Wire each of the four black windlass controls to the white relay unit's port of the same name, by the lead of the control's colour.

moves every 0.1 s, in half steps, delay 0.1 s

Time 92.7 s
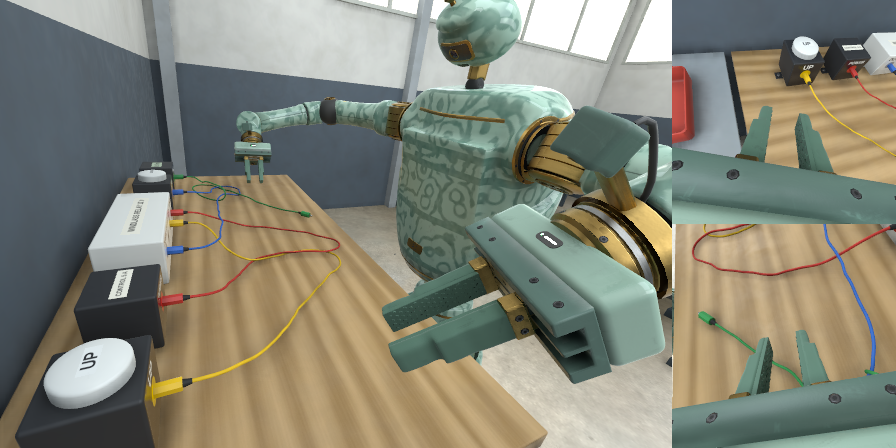C524 R447573480527570434408500462026e498520545 L513542294419558503503499600027e628519306

R558504485502462500500
R558504485502462500500
R558508485502462502500
R559510487502462502500
R557512488502462502500
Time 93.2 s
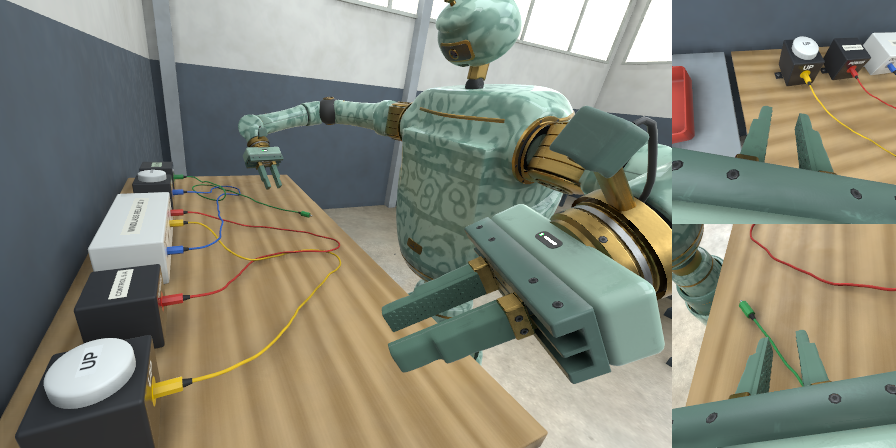C524 R463575477547571448427500432026e496519544 L513542294419558503503499600027e628519306

R555516488502462502500
R551522489502462502500
R547528490502462502500
R535530492502468502500
R522526495500476502500
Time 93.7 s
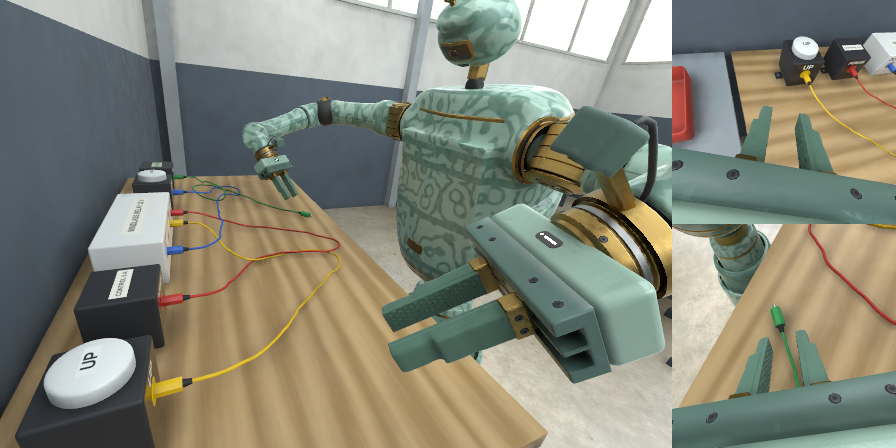C524 R476583474561573470455500411026e492520539 L513542294419558503503499600027e628519306

R512518499500486500500
R506508501500494500500
hold
R500498500
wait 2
R517506492
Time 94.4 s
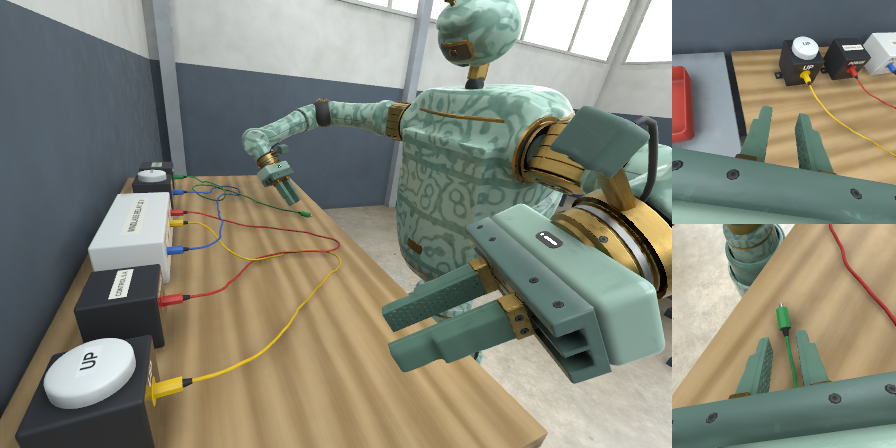C524 R477584474562573472459500409026e491521538 L513542294419558503503499600027e628519306

R534516485
R539524481e503504503
R537528482
R526524488
R513516495
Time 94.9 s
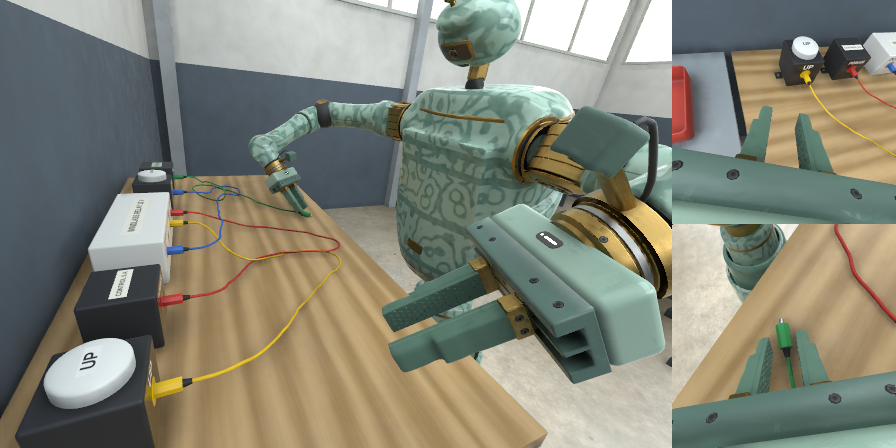C524 R485590470562573473459500409026e492523538 L513542294419558503503499600027e628519306

R504506499
hold
hold
R500498500500500500474
hold
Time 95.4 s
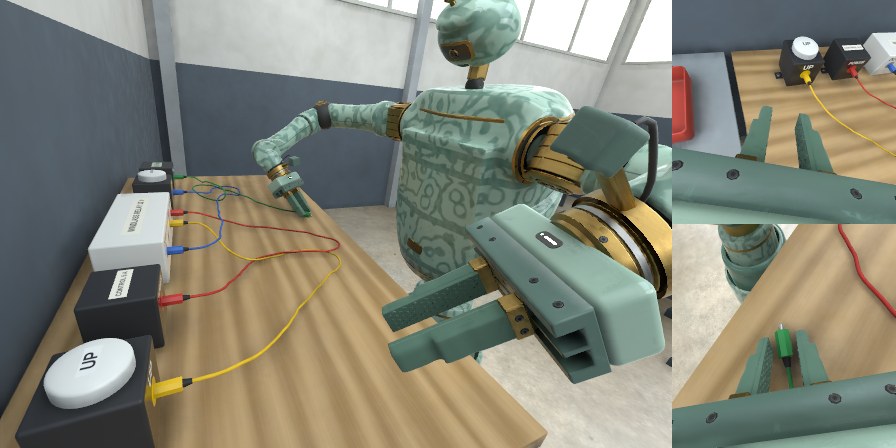C524 R486591469562573472459500409014e492523538 L513542294419558503503499600027e628519306

hold
hold
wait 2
R500482500500504500500
R500464498500510500500
R496452491500520500500
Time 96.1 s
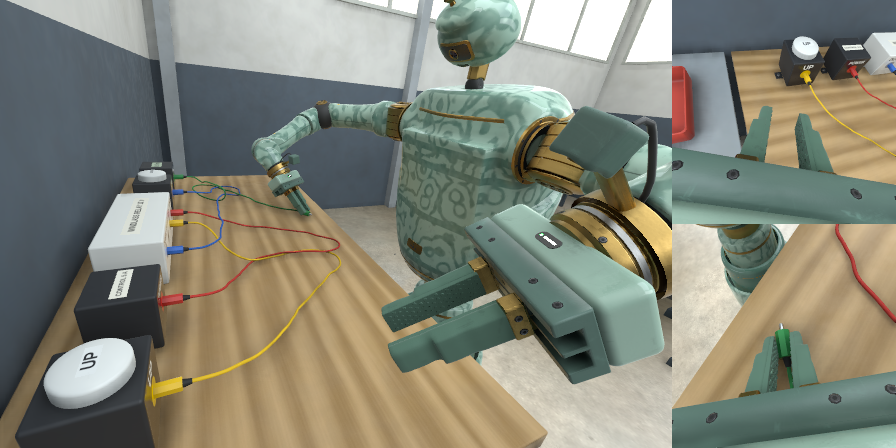C524 R486588469561573470456500410014e493522540 L513542294419558503503499600027e628519306

R490452482500532500500
R482458471500536500500
R478466464498538498500
R475474460498538498500
R472480457500538500500
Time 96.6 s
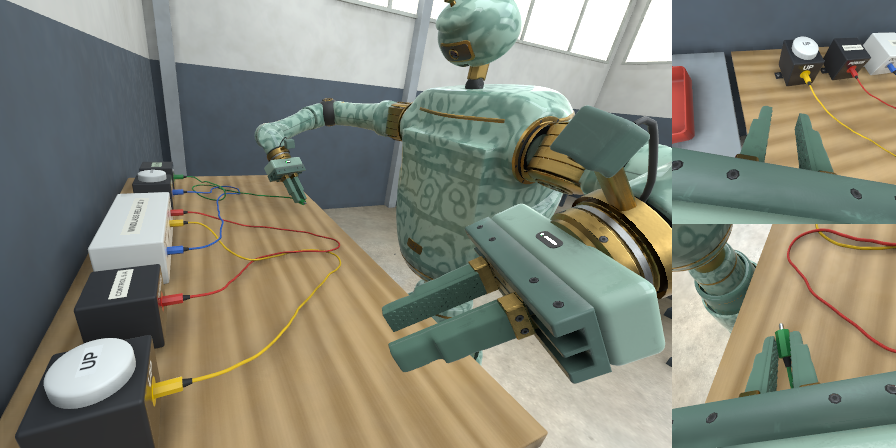C524 R481578461549573452430500428014e496521544 L513542294419558503503499600027e628519306

R470484455500538500500
R470490455498538500500
R470494455498538500500
R470496455500538500500
R470498455500538502500e492494491
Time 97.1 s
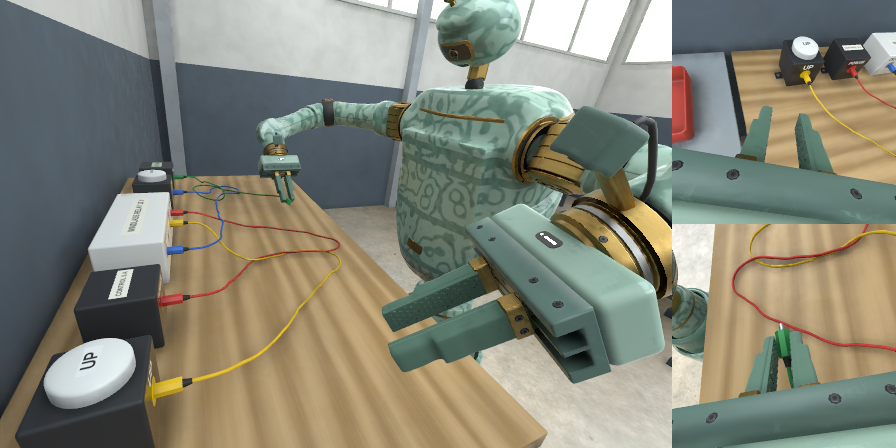C524 R472575448528573438408501460014e495521542 L513542294419558503503499600027e628519306

R468500456500538502500
R468500458500538500500
R468502458500538500500
R468502458500538502500
R468500458500538502500
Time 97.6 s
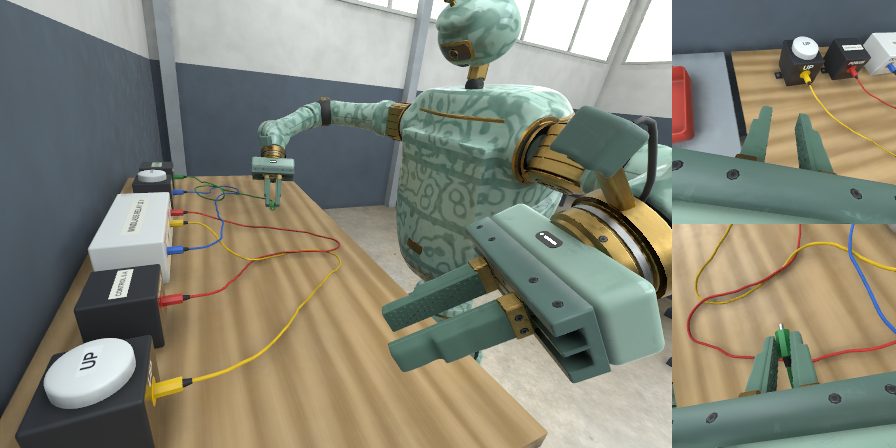C524 R463575436505573432400500493014e491520538 L513542294419558503503499600027e628519306

R468498458500538500500
R469500460500538500500
R469500460500538500500
R469500460500538500500e475486460
R467500460500538500500e477490460
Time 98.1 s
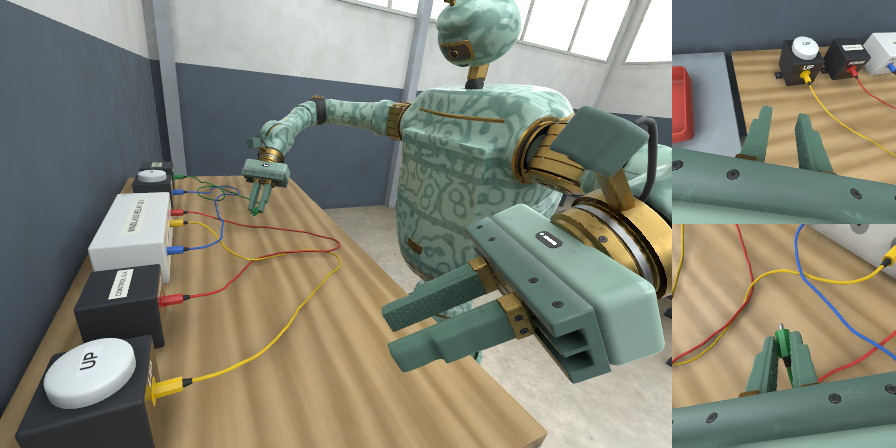C524 R454576425482573435404501527014e486518530 L513542294419558503503499600027e628519306

R467498460500538502500
R469500462500540500500
R468500464500540500500
R466502464500538500500
R466502464500538500500
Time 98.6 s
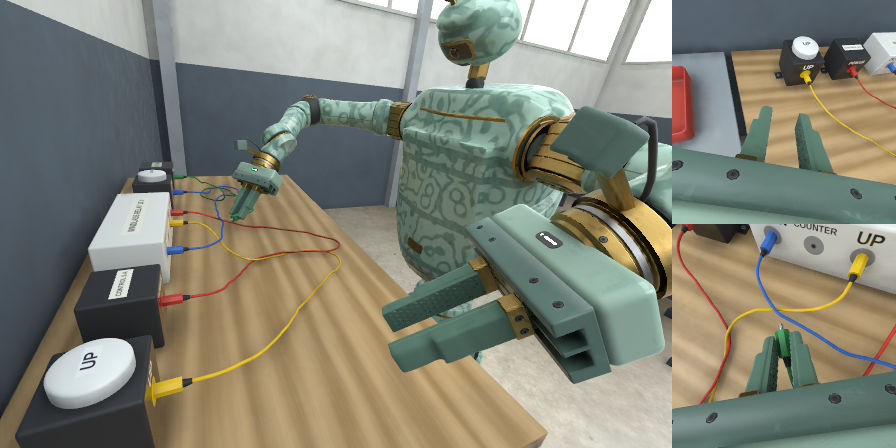C524 R445576415461574445419501558014e480519517 L513542294419558503503499600027e628518306

R468504464500540500500
R466504466500540502500
R465504469500538502500e485500432
R465508471500538500500e489498429
R462510473500538500500
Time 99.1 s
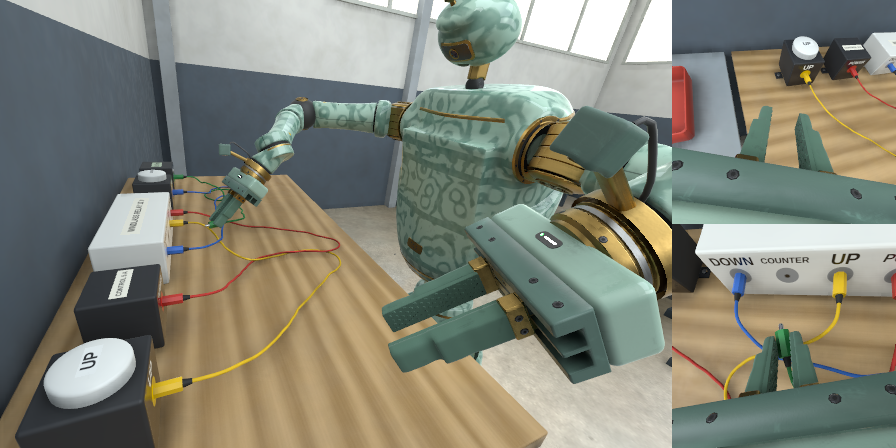C524 R437577406445573460441500581014e475521499 L513542294419558503503499600027e628519306

R462512475500536500500
R465514481500528500500
R470514486500518500500
R482508494
hold
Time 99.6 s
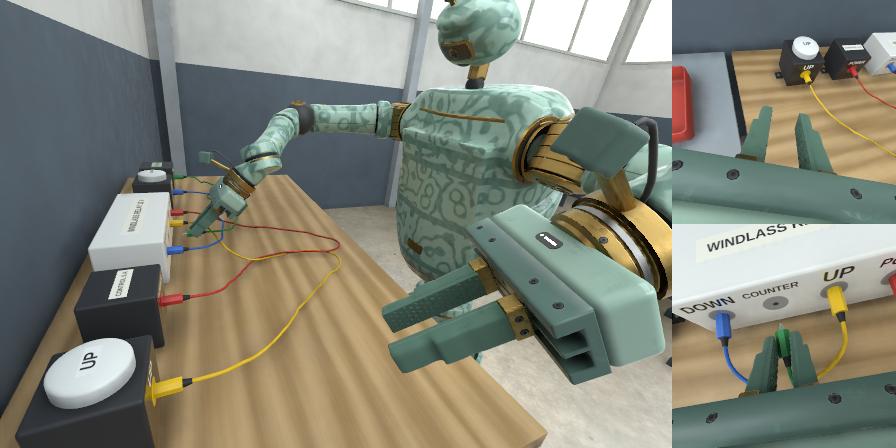C524 R428581401438573472460500592014e475523486 L513542294419558503503499600027e628518306

hold
hold
R495500495500502500500
R488498492502502500500
R486498491
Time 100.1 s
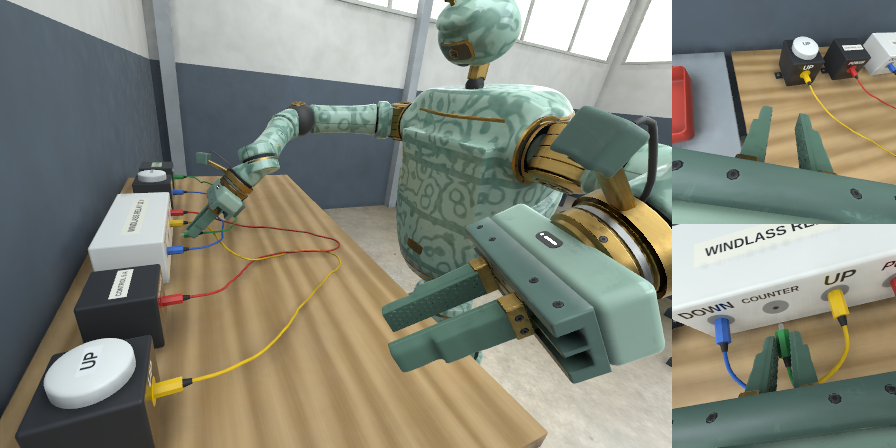C524 R427581401438574473460500592014e475523485 L513542294419558503503499600027e628518306

R484496491
R484498491
R484498491
R482498492498500502500
R480496492
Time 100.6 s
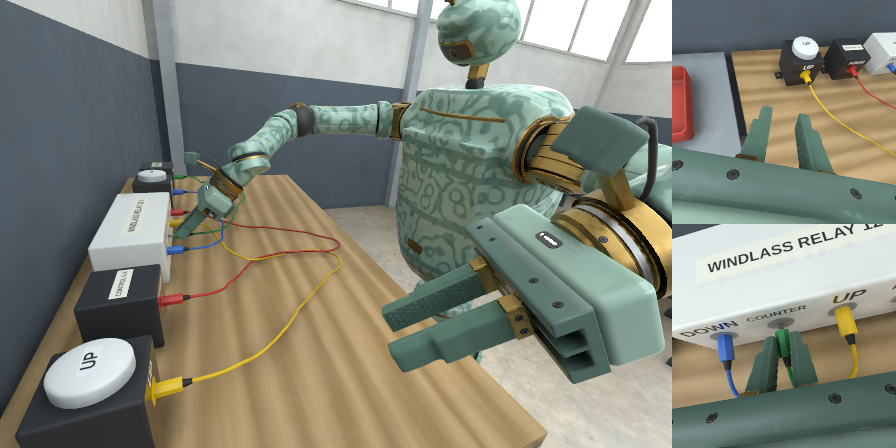C524 R423581398438574473460500592014e476524481 L513542294419558503503499600027e628518306

R480496492497500505500
R478494491498498509500
R480494492
hold
R491496498497500503500
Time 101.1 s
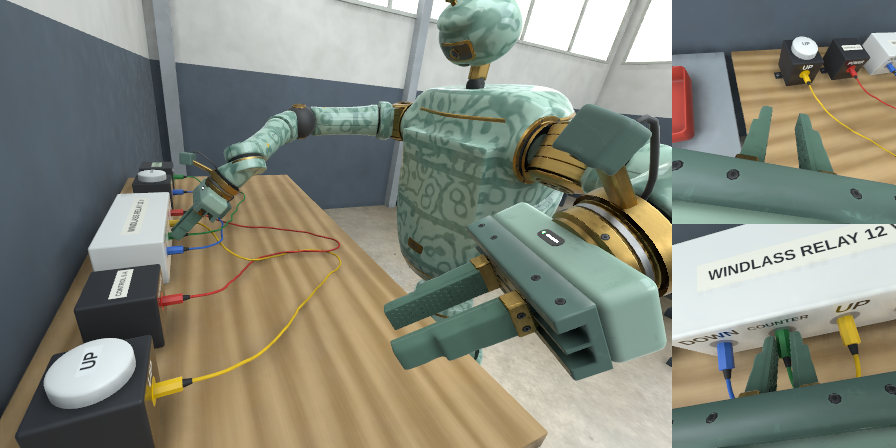C524 R421581398437573473460499592014e476525480 L513541295419558503503499600027e628518306

R498496500498502500500
R500496502500502500500
R504498501500500498500
R504498501
hold
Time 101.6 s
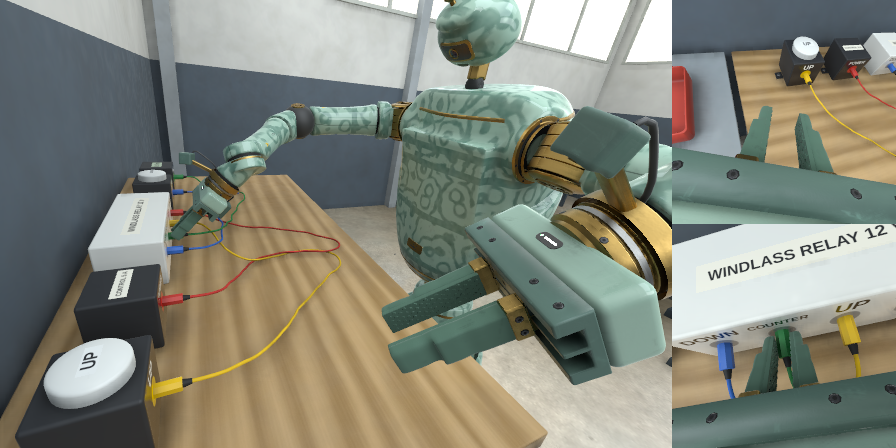C524 R421581398438574473460500592014e476525481 L512542294419558503503499600027e628518306

hold
R504498501500502500512
hold
R505496503
R510482506
R518462508
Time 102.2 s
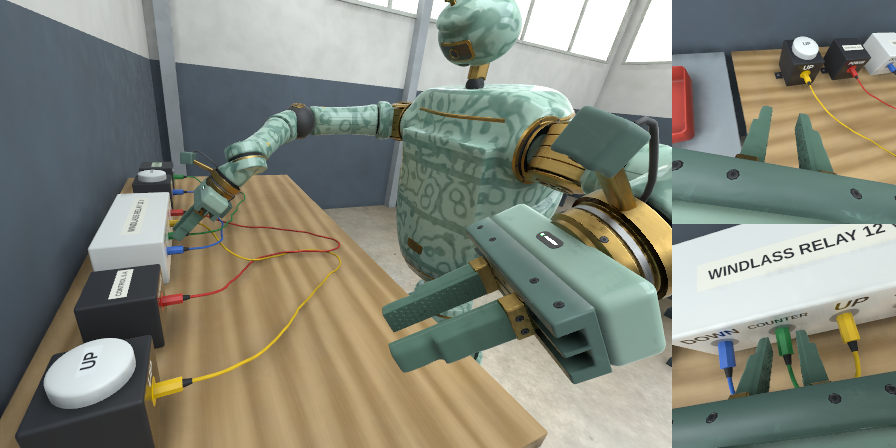C524 R422580398438574474461500592026e476524482 L513542294419558503503499600027e628518306

R536438517
R552424524500500500540
R564418529500500500540
R568420530502500500532e504436536
R572424532
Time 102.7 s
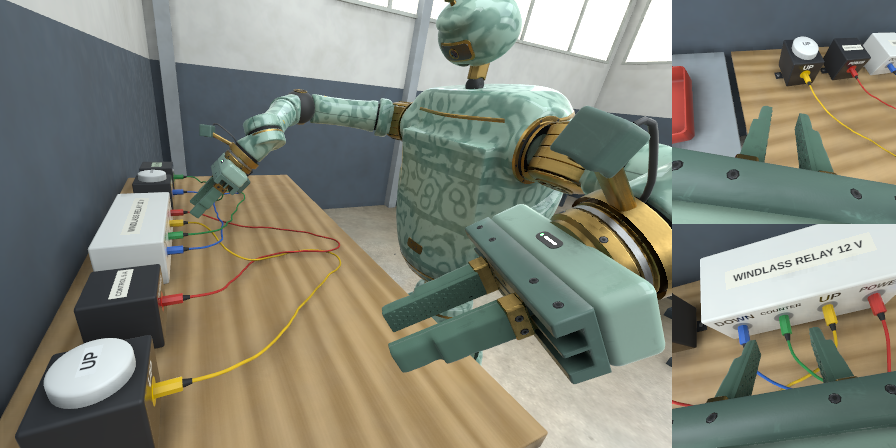C524 R434562404437573473461500592070e475510491 L513542294419558503503499600027e628518306

R572430532
R557446529
R541464520500500498500
R521482510
hold
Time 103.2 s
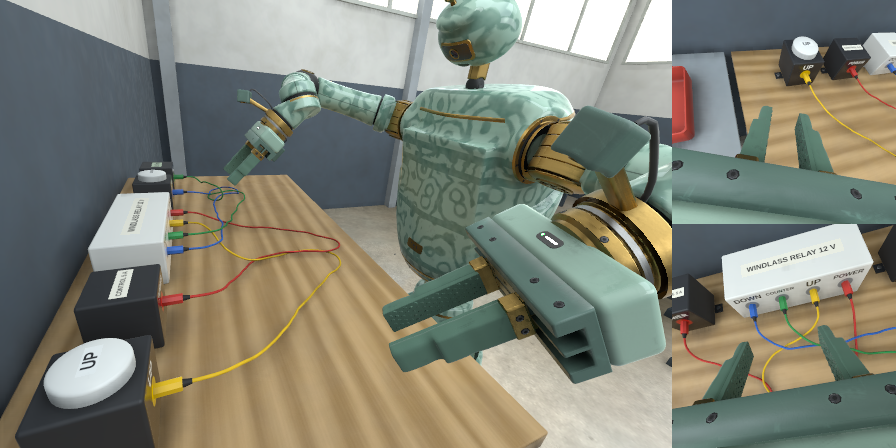C524 R449548410438574473461500592070e477501497 L513542294419558503503499600027e628518306

hold
hold
R502498500
hold
hold
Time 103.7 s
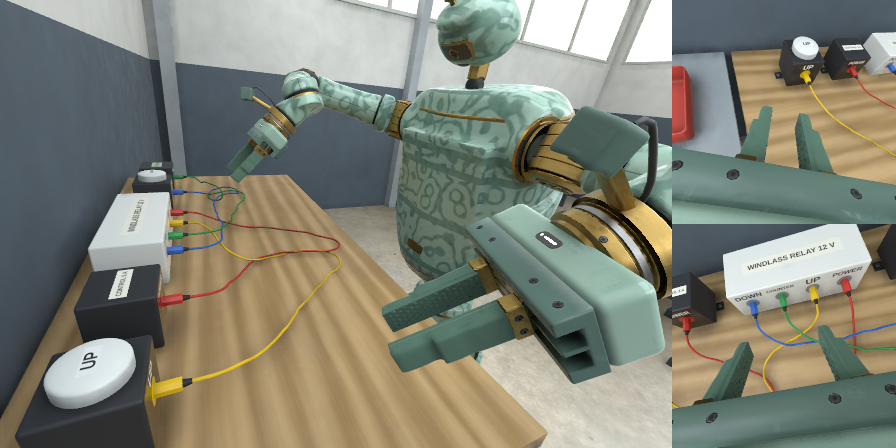C524 R449548410438574474461500592070e477501497 L513542294419558503503499600027e628518306

hold
hold
hold
hold
hold
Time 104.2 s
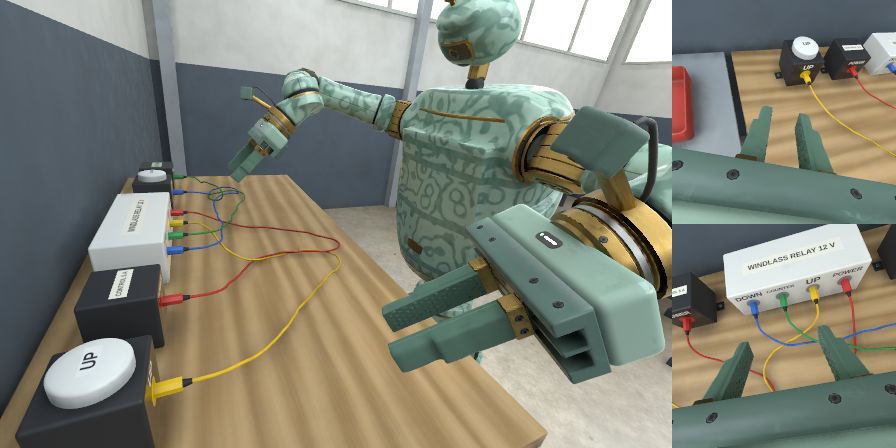C524 R449548410438574474461500592070e477501497 L513542294419558503503499600027e628518306

done
